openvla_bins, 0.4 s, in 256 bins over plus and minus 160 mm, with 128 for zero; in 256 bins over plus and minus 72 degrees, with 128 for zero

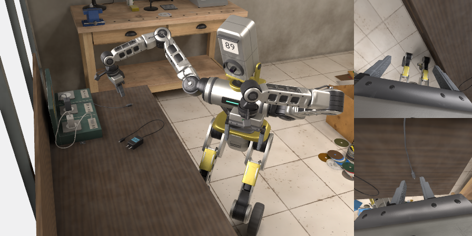R -295 -135 1778, 19 73 65, -53 -48 70, 36. L 240 85 1230, -2 83 56, -90 -25 34, 110. Base. Camera 1760, 2 -83 -56

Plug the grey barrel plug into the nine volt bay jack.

144 142 147 141 135 109 83 128 128 128 128 128 128 255 128 128 128
